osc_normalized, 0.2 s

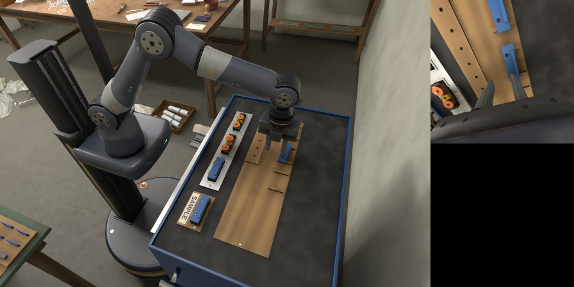R 612 84 46, 0 0 -100, 100 -4 0, 36. Base. Camera 679 -470 678, -30 60 -74, 92 38 -7

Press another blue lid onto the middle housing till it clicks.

[0.128, 0.101, -0.034, -0.004, -0.001, -0.007, 0.35, 0.000, 0.000, 0.000]
